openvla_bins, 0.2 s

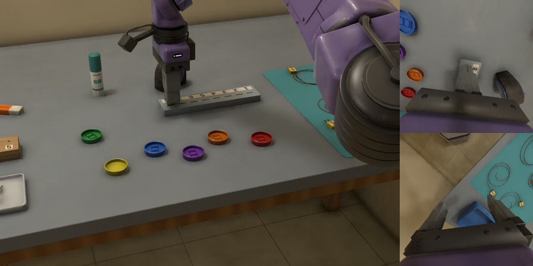R 552 -127 961, 0 85 52, -96 -15 24, 94. L -56 -75 1075, 0 85 53, -32 -50 81, 1. Camera 537, 0 -85 -52

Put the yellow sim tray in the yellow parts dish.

128 128 128 128 128 128 255 128 121 124 128 128 128 0
